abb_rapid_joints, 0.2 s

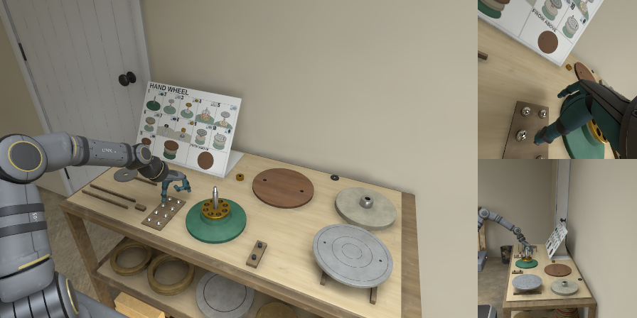R joints -56 36 -51 103 0 27 50, 550 64 57, -1 0 -100, 85 -53 -1, 53, tips 13 -6 104, 13 83 105, 5 36 62. Torso joints 451. Base. Camera -71 -422 701, 77 33 -55, 41 -91 2
MoveAbsJ [-56.1,36.4,-50.8,102.5,0.2,26.9,49.7], vmax, fine, tool0;
g_MoveTo 52.9;
Set_thumb [12.9,-5.9,104.4];
Set_index [13.0,83.0,105.0];
Set_middle [5.1,36.2,61.9];
Set_torso [451.1];
Set_base [0.0,0.0,0.0];

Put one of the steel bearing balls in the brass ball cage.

MoveAbsJ [-55.7,37.1,-50.3,102.7,0.5,26.2,49.9], vmax, fine, tool0;
g_MoveTo 35.6;
Set_thumb [12.9,6.2,94.7];
Set_index [13.0,69.6,92.5];
Set_middle [5.2,36.2,62.0];
Set_base [-0.2,-0.2,0.0];
